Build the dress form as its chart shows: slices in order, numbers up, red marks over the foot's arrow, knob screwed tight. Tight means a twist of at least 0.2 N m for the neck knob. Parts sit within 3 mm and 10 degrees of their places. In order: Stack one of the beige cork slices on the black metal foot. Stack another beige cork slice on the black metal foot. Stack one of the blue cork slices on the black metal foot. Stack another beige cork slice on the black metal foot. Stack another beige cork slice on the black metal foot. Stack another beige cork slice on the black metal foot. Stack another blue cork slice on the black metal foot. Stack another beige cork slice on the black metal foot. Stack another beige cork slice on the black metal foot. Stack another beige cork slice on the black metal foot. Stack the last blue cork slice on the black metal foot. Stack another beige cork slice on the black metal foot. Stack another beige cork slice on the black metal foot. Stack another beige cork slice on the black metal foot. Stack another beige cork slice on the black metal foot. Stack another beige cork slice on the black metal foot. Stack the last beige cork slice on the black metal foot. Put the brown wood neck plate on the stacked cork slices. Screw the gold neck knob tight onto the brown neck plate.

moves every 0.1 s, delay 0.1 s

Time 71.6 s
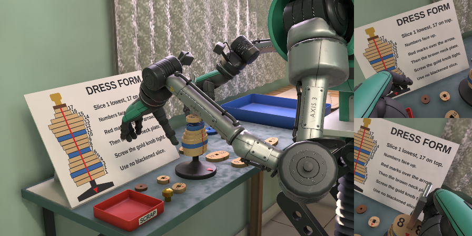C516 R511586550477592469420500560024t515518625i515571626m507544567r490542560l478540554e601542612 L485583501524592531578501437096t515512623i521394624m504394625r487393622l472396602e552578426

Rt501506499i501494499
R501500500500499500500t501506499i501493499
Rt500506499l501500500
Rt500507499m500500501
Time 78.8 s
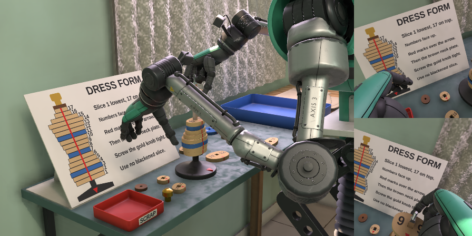C516 R511569549476592469422501562026t516518624i515574625m507545563r490543556l478541551e598535612 L485583501524592531578501437096t515512623i521394624m504394625r487393622l472396602e553577426

R501543500e507519497
R501525500
R501509500
hold
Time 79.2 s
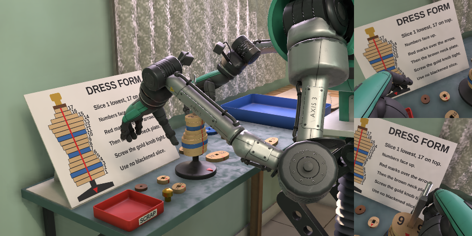C516 R511584549476592469422500562026t516518624i515574625m507545563r490543556l478541551e600542611 L485583501524592531578501437096t515512623i521394624m504394625r487393622l472396602e553577426

hold
R500501500t500506499i500494499
Rt500499500i500499500
Rt500499500i500501500
R501499501t500498500i500502500
R503494503t500498500i500502500
R505488508t500497500i500502500
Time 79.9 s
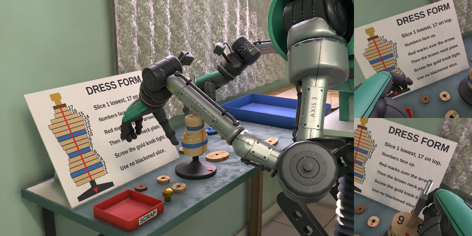C516 R511583550476592469422501562030t516516624i515577625m507545563r490543556l478541551e601542612 L485583501524592531578501437096t515512623i521394624m504394625r487393622l472396602e553577426

R509484517t499493500i500508500m500499504r500500503l500500502
R512483528t499492500i500509500m500498507r500499504l500499503
R508490541497499498500m500499509r500498507l501498506
R501501550496498497500l500499504e533488516
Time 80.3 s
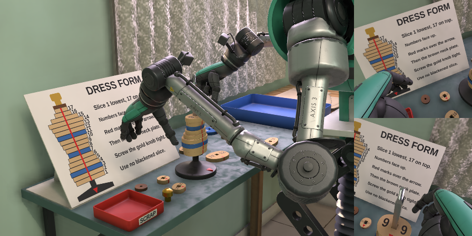C516 R515578558476592469422500562040t515509625i515585625m507543568r490542559l478541553e606540615 L485583501524592531578501437096t515512623i521394624m504394625r487393622l472396602e553577426

R493515552495498496500m500501504r500500504l500500503e527493511
R489526548495498497500m500501502r500500502l500500502e518499505
R488536541497498498500r500500502
R489542536499497500500m500500501
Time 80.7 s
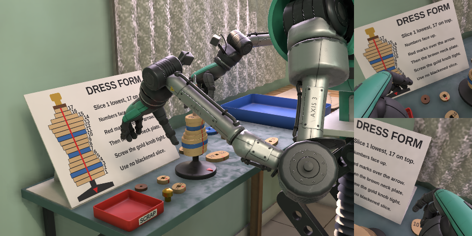C516 R512586579482591462420509559043t515507624i515586625m507544573r490541564l478540558e618538620 L485583501524592531578501437096t515512623i521394624m504394625r487393622l472396602e553577426

R491546530502497502500r500500502l501500501
R492548526504498503500
R493549521505498504500e499517493
R495547516505499504500l500499501e497516493
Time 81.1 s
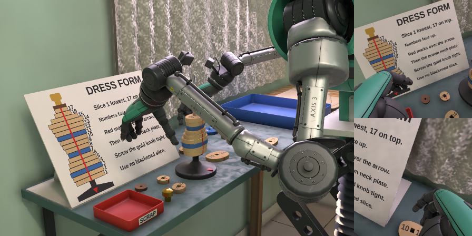C516 R509603589481591464418505557043t515507624i515586625m507544574r490541566l479540559e618542618 L485583501524592531578501437096t515512623i521394624m504394625r487393622l472396602e553577426

R497539510503499503500
R499530505
R499516501501500501500
hold
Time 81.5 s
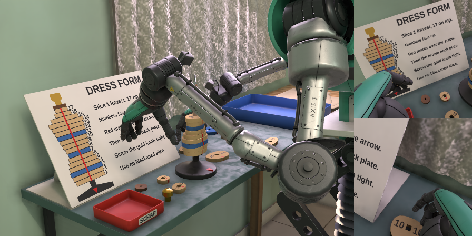C516 R507617594479592467417501556043t515507624i515586625m507544574r490541566l479539560e617548616 L485583501524592531578501437096t515512623i521394624m504394625r487393622l472396602e552578426

hold
R500500500
hold
R499504500t500504500i500495500
R499511500500499500500
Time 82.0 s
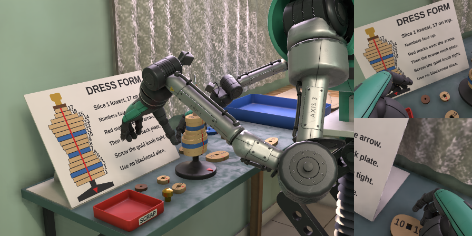C516 R507618594478592468417500556043t515507624i515586625m507544574r490541566l479539560e617549615 L485583501524592531578501437096t515512623i521394624m504394625r487393622l472396602e552578426

R499514500500498500500t500504500i500495500
R500511500t500504500i500495500
R500505500i500495500
R500502500t500503500i500495500
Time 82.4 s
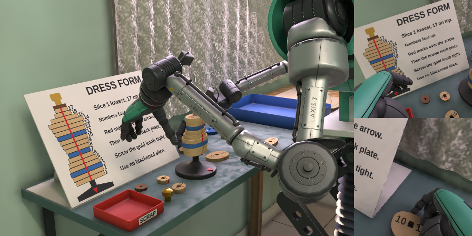C516 R507622594479592467416500554035t515511624i515580625m507544574r490541566l479539560e616550614 L485583501524592531578501437096t515512623i521394624m504394625r487393622l472396602e552578426

Rt500504500i500495500
Rt499500500i500499500
R500496500t500505500i500495500m500500499r500500499l500501499
R501488499t501509499i501491499m500500497r500500497l501501498
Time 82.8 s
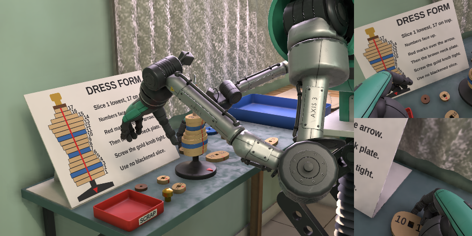C516 R507622594479592467416500554034t515512625i515578625m507544574r490541566l479539560e616551614 L485583501524592531578501437096t515512623i521394624m504394625r487393622l472396602e552577426

R501474497t501512499i501489499l501500497
R503463493501501501500m500500497r500500497l501500497
R505455488504501502500t500513499i501487498m500500497r500500497e508485509
R507451483507501503500m500500497r500500497l501500498e507485508
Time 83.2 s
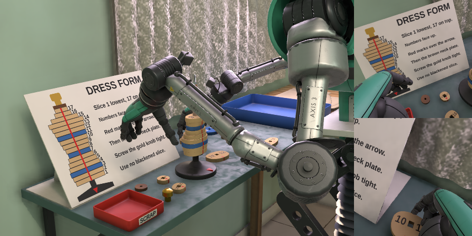C516 R508611592478592469417499555032t515513624i515577626m507544570r490541563l479539556e618548616 L485583501524592531578501437096t515512623i521394624m504394625r487393622l472396602e552578426

R508449478508501504500m500500497r500500497l500500498e505486507
R509449476508502504500t501513498m500500497r500500497l500500498
R509449477506502503500
R508449479504502502500m500500497r500501497l500501498
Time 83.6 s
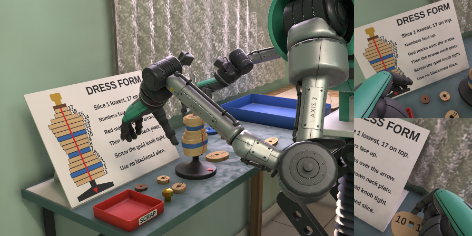C516 R511592584472594479418488556031t515514624i515576626m507544566r490540559l479539554e620543619 L485583501524592531578501437096t515512623i521394624m504394625r487393622l472396602e552578426

R507449480501502501500e492483504
R506448481498502499500e489480503
R504447481496502498500m500501498r499501499l500501499e486479502
R503448481493501496500e484480501
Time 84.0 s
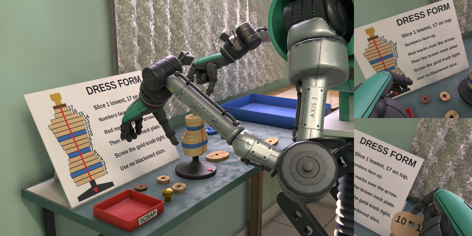C516 R514571576471594480420487559031t515514624i515576626m507544564r490541557l479540552e618537620 L485583501524592531578501437096t515512623i521394624m504394625r487393622l472396602e552577426

R502451477492501496500e480481499
R500454472491501495500r500501499l500501499
R498464464493501496500
R495479457
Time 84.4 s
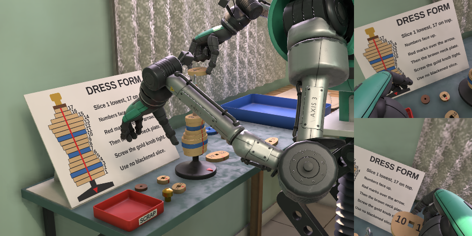C516 R514552566475592471421498561032t515514624i515576626m507545563r490542556l478542551e610529620 L485583501524592531578501437096t515512623i521394624m504394625r487393622l472396602e553577426

R493492458
R493499466
R496502479
R499501490
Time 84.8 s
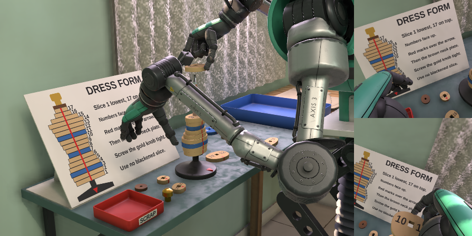C516 R512549550476592469421500561032t515514624i515576626m507545563r490543556l478542551e597528614 L484583501524592531578501437096t515512623i521394624m504394625r487393622l472396602e552577426

hold
hold
hold
R499503500
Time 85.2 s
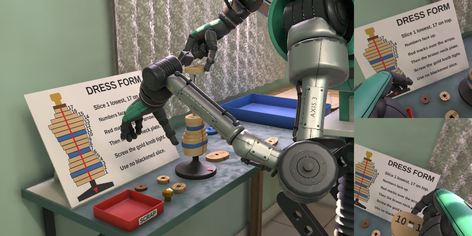C516 R512549549476592469421500561032t515514624i515576626m507545563r490543556l478542551e595528613 L485583501524592531578501437096t515512623i521394624m504394625r487393622l472396602e552577426

R499506500500501500500e500499500
R499510500
R500513500
R500517500
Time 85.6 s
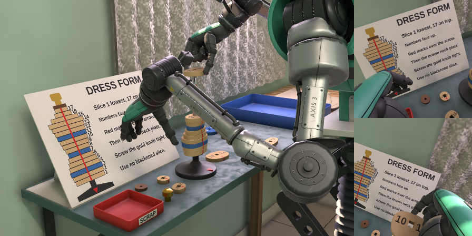C516 R511552549476592469422500562032t515514624i515576626m507545563r490543556l478542551e595528613 L485583501524592531578501437096t515512623i521394624m504394625r487393622l472396602e553577426

R500518500
R501519499
R501521499
R501530500
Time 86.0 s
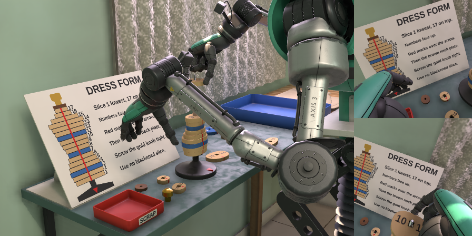C516 R511559549476592469422500562032t515514624i515577626m507545563r490543556l478542551e596531613 L485583501524592531578501437096t515512623i521394624m504394625r487393622l472396602e553577426

R500539500e506515499
R500544500
R500542500
R501530500
